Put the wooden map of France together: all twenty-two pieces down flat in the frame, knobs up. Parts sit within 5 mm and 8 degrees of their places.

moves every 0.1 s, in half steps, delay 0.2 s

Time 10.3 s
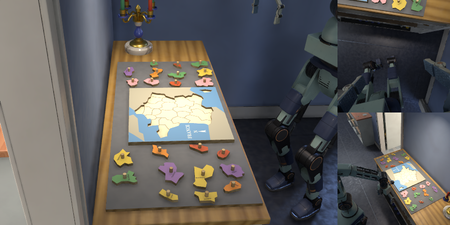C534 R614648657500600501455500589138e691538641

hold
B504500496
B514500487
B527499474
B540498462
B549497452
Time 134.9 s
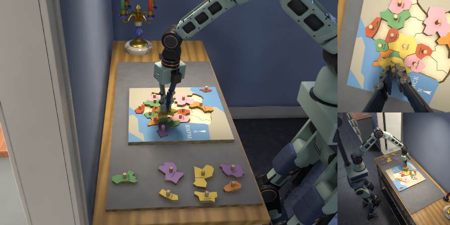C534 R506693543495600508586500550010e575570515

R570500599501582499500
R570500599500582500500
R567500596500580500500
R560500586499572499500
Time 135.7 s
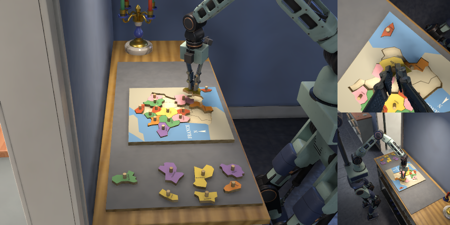C534 R534693582506600508582499443010e576569525

R504530507503506500500
R500518500
hold
hold
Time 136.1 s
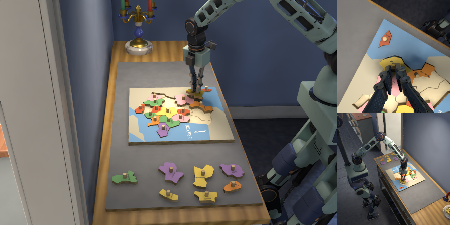C534 R536699586507599508575500434010e573573528

hold
R499506499
R499514499499502501500
R499518499
R500516500
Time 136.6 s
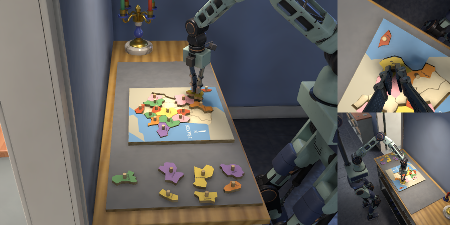C534 R536700586507599508575500434010e573573528

R500516500
R500516500
R500510500
hold
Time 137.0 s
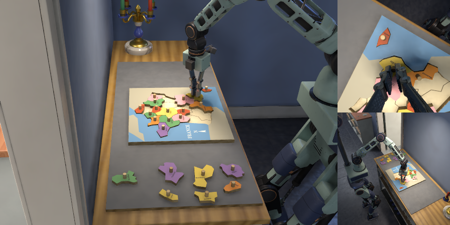C534 R536704586507600507575500434010e571575529

hold
R500500500500500500513
hold
hold
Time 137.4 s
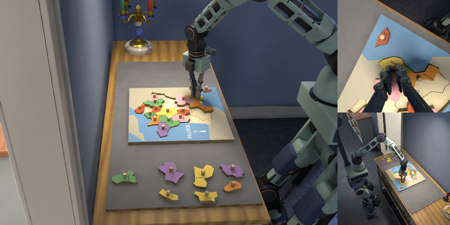C534 R536705586506600507575500434010e571576529

hold
R500490500
R500470500
R502464496500496500500
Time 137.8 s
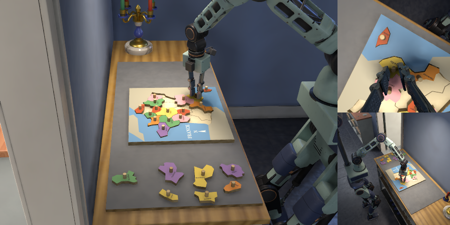C534 R536705586507600507575500434024e571576529

R503472486500492500500
R507486466499486499500
R511492444499476499500
R516494420499464501500
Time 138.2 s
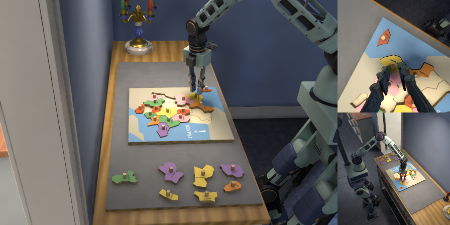C534 R537699585506600507577500436024e574572527

R521496402497456503500
R523500392497452500500
R523500389497450500500
R523500389497450500500
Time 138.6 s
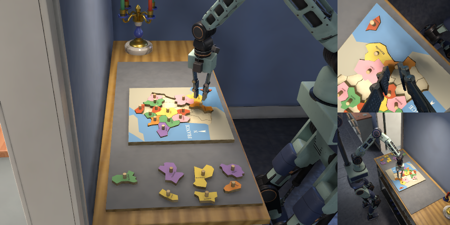C534 R540697568503600507591500458024e580564520

R524500391496450498500
R523500389496450498500
R523500389496450498500
R524500385496450498500
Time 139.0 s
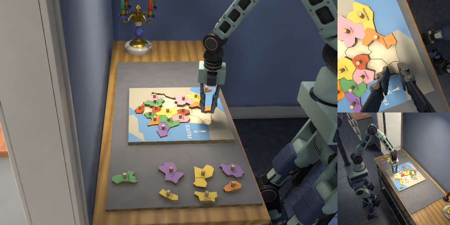C534 R545697544500600506600500495024e589557512

R523500389496450498500
R524502388496450498500
R524500388496450498500
R523500389496450498500
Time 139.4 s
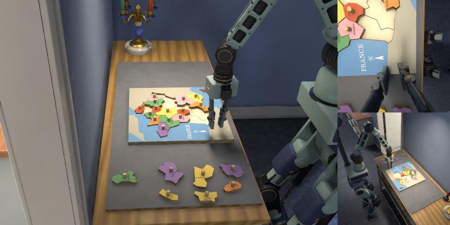C534 R550697519499600504594500533024e596553505

R523500389496450498500
R523500395497454497500
R519500406497458497500
R516504426497466497500
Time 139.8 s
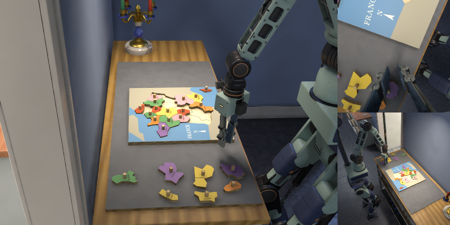C534 R555698495499600502575500566024e600552497

R511508447496476498500
R507514469497486500500
R502516487
R500512497
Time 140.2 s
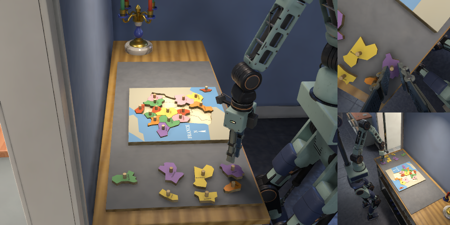C534 R559698478500600500556500583024e601553492

R500506500499500499500
hold
hold
hold
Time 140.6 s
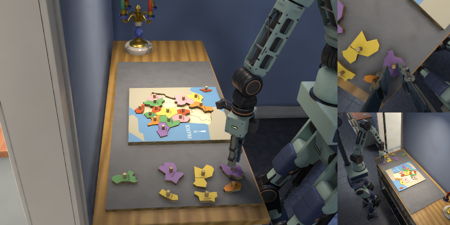C534 R559701476500600500553500585024e599554491

R499512501
R499526501
R500528500
R499522499501500501476
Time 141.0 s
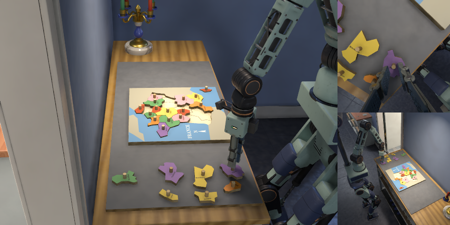C534 R559702477500600500553500585024e598555491

hold
R500504500
hold
hold
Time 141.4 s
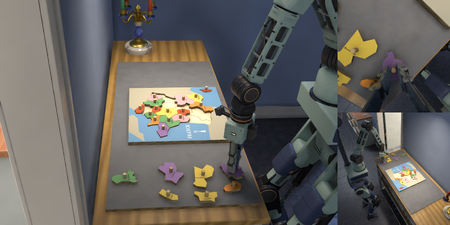C534 R559707476500600500553500585014e595558488

hold
R500496500
R500476500
R499456501
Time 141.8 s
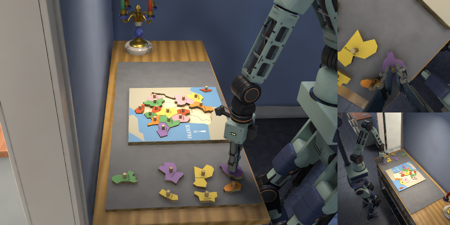C534 R559707476500600500553500585010e595558488

R495448510499496499500
R489452521499492499500
R476466544500484500500
R462478568500476500500
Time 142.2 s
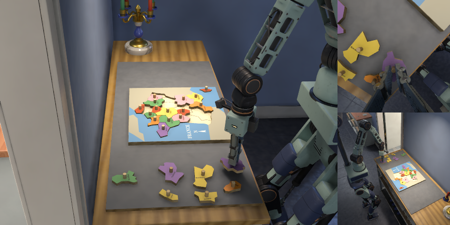C534 R559699477500600500552500585010e600553492

R450490590500466500500
R443496604500462500500
R442500608500460500500
R440502609501460501500
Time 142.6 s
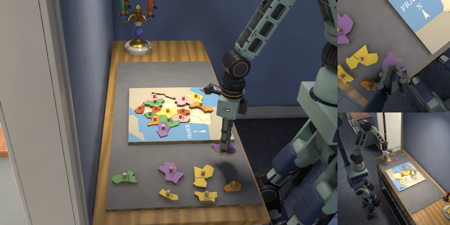C534 R551693491500600499536500593010e599551502

R440502612501458501500
R442500611501458501500
R442500608501460501500
R442500608501460501500
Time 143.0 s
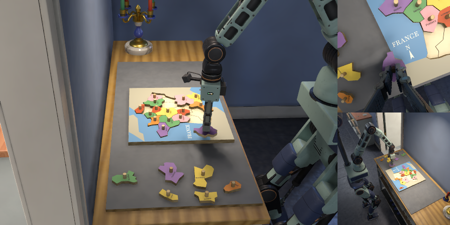C534 R538693515500600499506501600010e591554516

R439500611501458501500
R439500611501458501500
R442502608501458501500
R442502608501458501500
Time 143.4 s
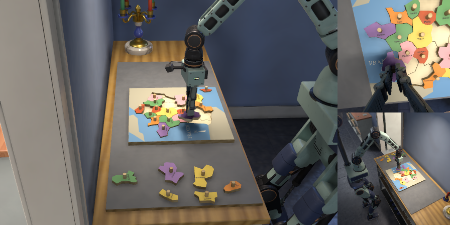C534 R525693540500600500475501597010e585561530

R449500596500464500500
R456500582501470501500
R465510559501478501500
R477520543501484501500
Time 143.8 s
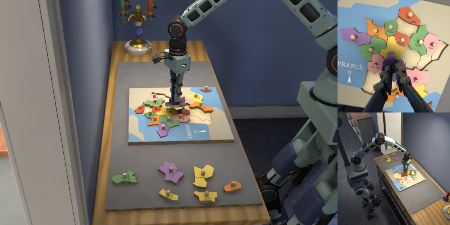C534 R513693563501600499448501585010e579571544

R488528522
R495526507
R499516501501498501500
hold
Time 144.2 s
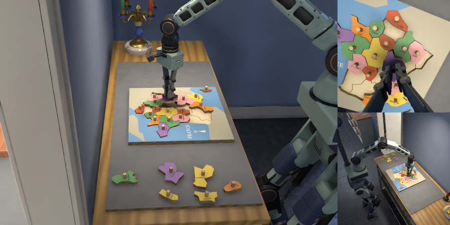C534 R507697573500600500437501578010e576578550

R501500499500500500500
hold
hold
R500506500
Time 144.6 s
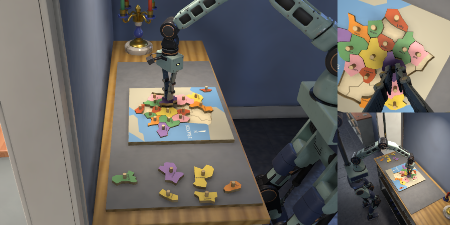C534 R507699573500600500437500577010e575579551

R500512500
R500514500
R500514500
R500516500
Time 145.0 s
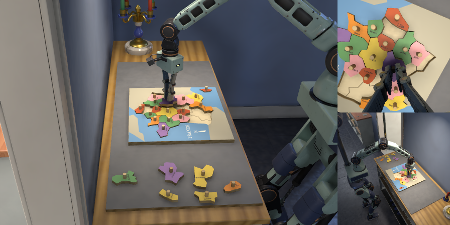C534 R507701572500600500437500578010e575580551

R500518500
hold
hold
hold
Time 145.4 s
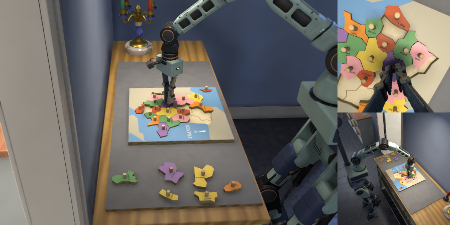C534 R507704572500600500437500578010e574582551

R500500500500500500514
hold
hold
hold
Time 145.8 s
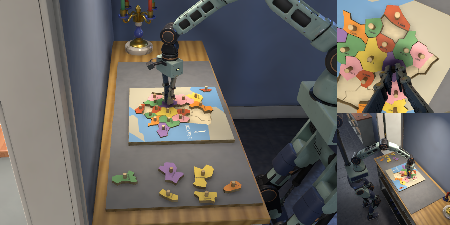C534 R507704572500600500437500578014e574582551

R500498500
R500480500
R500464500
R502468490500502500500
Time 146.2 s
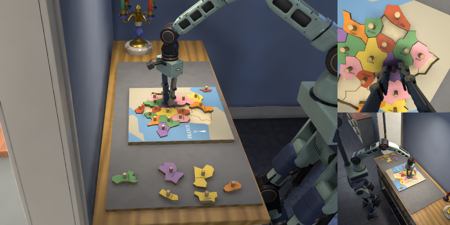C534 R507704572500600500437500578024e574582551

R501480477500506500500
R500488453500510500500
R499492431500514500500
R499496408500518500500
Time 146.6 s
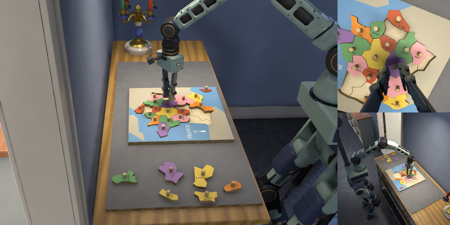C534 R507698570500600500439500579024e576578549

R502500390499522499500
R502500384500524500500
R503500385500524500500e497486443
R500498385500522500500
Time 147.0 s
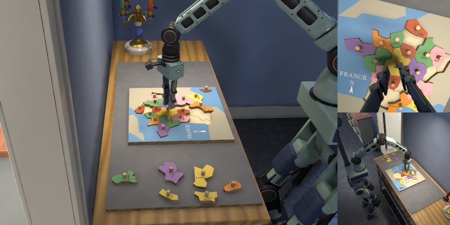C534 R507697551500600500449500586024e575573539

R502500384499522499500
R502500384499524499500
R500500385500524500500
R502500390500522500500
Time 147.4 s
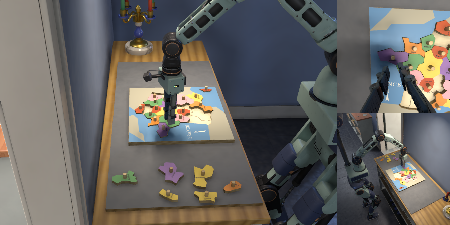C534 R508697526500600500465500594024e574571525

R502500387499522501500
R502500387499524501500
R502500390500524500500
R503500400499520499500
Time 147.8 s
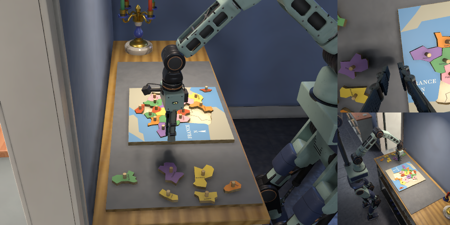C534 R508697501500600500483500598024e574571510

R501500412499516499500
R501506436500512500500
R502514458499508501500
R501518477499504501500
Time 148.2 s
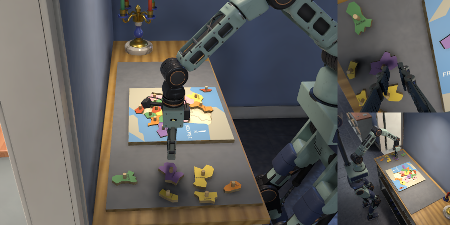C534 R508697479501600500498500600024e574573498

R499516493
R499510499
R500504500
hold
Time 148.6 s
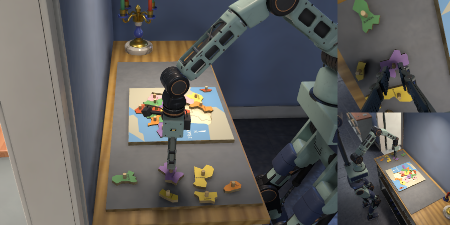C534 R508700473500600500502500600024e574576494

hold
R500514500
R501526501
R501528501
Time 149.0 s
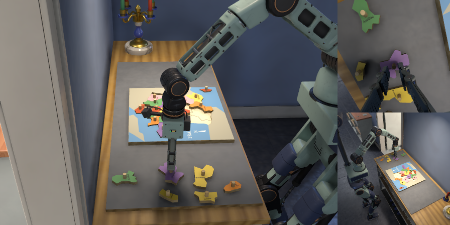C534 R508701473500600500502500600024e573576494

R501522501500502500475
hold
hold
R500500500
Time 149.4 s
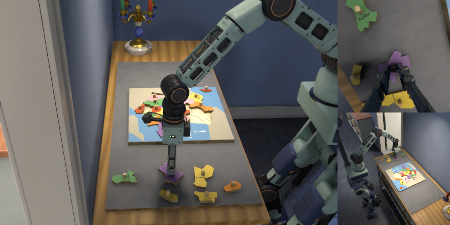C534 R509706473500600500503500600018e572579493

hold
hold
R500496500
R500476500
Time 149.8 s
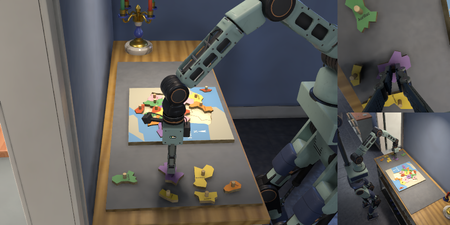C534 R509707473500600500503500600010e572579493

R500456500
R502448509500498500500
R508454523500496500500
R515464546500494500500
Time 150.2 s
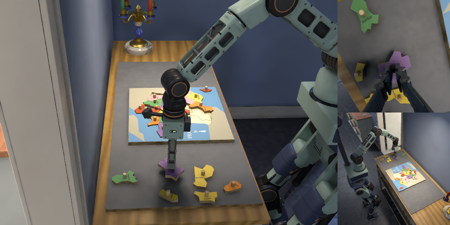C534 R509700473500600500503500600010e573576494

R526476569500490500500
R532488590499486499500
R538496606500484497500
R542500613501484499500
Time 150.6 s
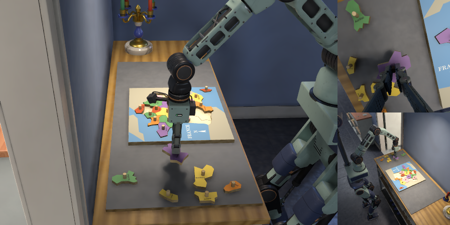C534 R513693485499600500496500600010e578568500

R541500609501484499500
R541500612501482499500
R539500613501484499500
R541500615501484499500
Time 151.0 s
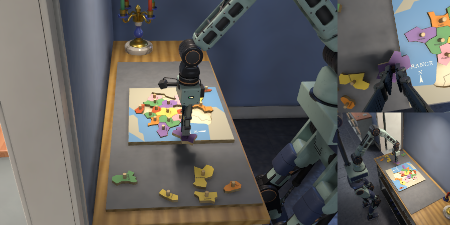C534 R522693509500600500484500599010e583562513

R542500613500484500500
R541500609500484500500
R541500609501484499500
R536500598501484499500
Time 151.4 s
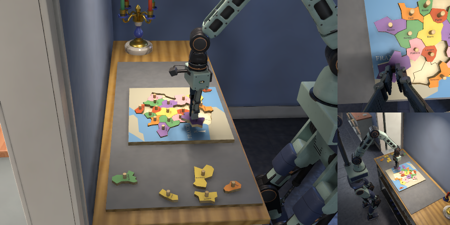C534 R531693534500600499471500596010e588558526

R529502582501486499500
R523510563500490500500
R515520543500494500500
R508526520
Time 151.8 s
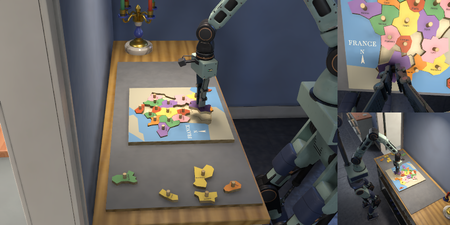C534 R538694554500600499461501592010e592557538

R502528509
R501518501
hold
hold
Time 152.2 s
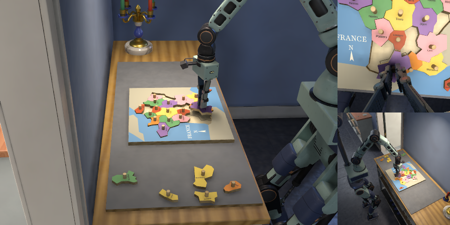C534 R540699558500600499459501591010e591560542

R499498499
R499500499
R499506499
R500512500
